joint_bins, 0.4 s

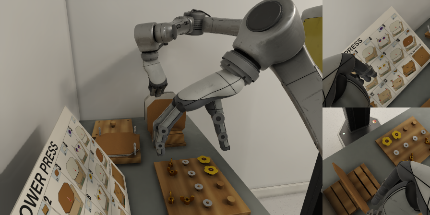R joints 83 59 -79 110 100 -89 -50, 583 -259 230, 15 -60 -79, -45 66 -60, 3, tips 16 37 134, 17 65 136, 7 47 80, -11 43 71. L joints 34 43 -26 144 36 -115 62, 519 218 257, 0 0 -100, -100 0 0, 104, tips 9 10 133, 25 -112 135, 6 -113 135, -11 -113 131. Torso joints 742. Base. Camera 599 571 454, -5 -94 -33, -100 5 2

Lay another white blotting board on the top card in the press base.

119 141 141 94 176 117 112 7 128 128 128 128 128 128 128 128 128 128 128 128 128 128 128 128 128 128 128 255 128 128 128 128 128 128 128 128 128 128 128 128 128 128 128 128
